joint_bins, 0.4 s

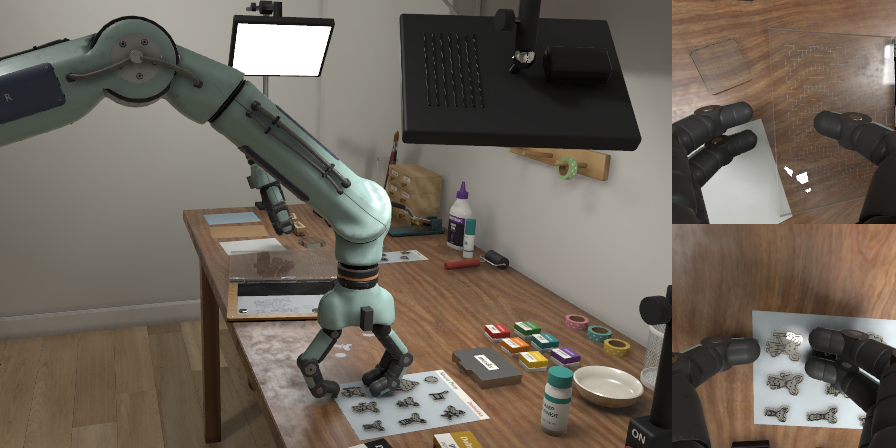R joints -14 68 -33 67 -2 58 -24, 731 -234 5, 0 0 -100, 100 1 0, 42, tips 0 -33 159, 15 31 160, -15 31 160. L joints 19 64 -17 44 7 69 25, 801 446 58, 29 -32 -90, -18 -94 27, 56, tips 0 40 165, 15 -38 166, -15 -38 166. Torso joints 498. Camera 404 -1085 529, 31 91 -28, 95 -32 3

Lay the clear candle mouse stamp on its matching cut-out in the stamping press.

128 128 128 128 128 128 128 58 128 133 128 128 124 128 128 124 128 128 128 128 128 128 128 128 94 128 128 128 128 128 128 128 128 128 128
